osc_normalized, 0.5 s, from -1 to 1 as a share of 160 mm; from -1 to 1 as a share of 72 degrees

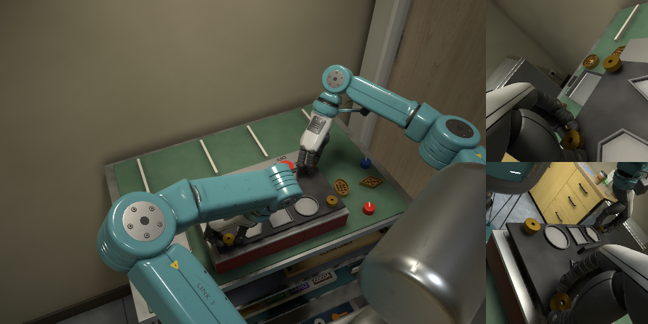R 591 -89 936, 0 0 -100, -47 88 0, 20, tips 15 29 125, 24 64 126, 6 64 126. L 466 189 935, 1 0 -100, -34 -94 0, 21, tips 15 -28 124, 24 -64 126, 7 -64 125. Base. Camera 14 309 1683, 64 -23 -73, -37 -93 -3

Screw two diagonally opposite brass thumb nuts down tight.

[0.000, -0.003, 0.000, 0.001, -0.004, -0.641, 0.94, 0.010, 0.099, -0.038, -0.010, -0.060, -0.026, -0.005, -0.041, -0.027, 0.001, 0.002, -0.003, 0.000, 0.001, -0.637, 0.93, 0.009, -0.094, -0.027, -0.008, 0.042, -0.013, -0.006, 0.039, -0.014, 0.000, 0.000, 0.000]
